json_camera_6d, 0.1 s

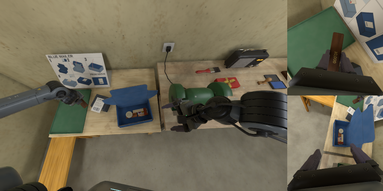R 119 100 462, -52 27 81, -38 -92 7, 94. L -485 29 760, -34 10 93, 66 -68 31, 35. Base. Camera 830, 0 -42 -91
{"right": {"position": [0.119, 0.100, 0.462], "rotation": [-0.770, 0.269, -0.579, -0.377, -0.923, 0.072], "gripper": 0.094}, "left": {"position": [-0.485, 0.029, 0.760], "rotation": [-0.667, -0.726, -0.168, 0.662, -0.681, 0.314], "gripper": 0.035}, "base": [0.000, 0.000, 0.000]}

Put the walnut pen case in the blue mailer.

{"right": {"position": [0.119, 0.100, 0.462], "rotation": [-0.770, 0.269, -0.578, -0.377, -0.924, 0.072], "gripper": 0.094}, "left": {"position": [-0.439, 0.062, 0.745], "rotation": [-0.503, -0.858, -0.102, 0.824, -0.512, 0.242], "gripper": 0.021}, "base": [0.000, 0.000, 0.000]}
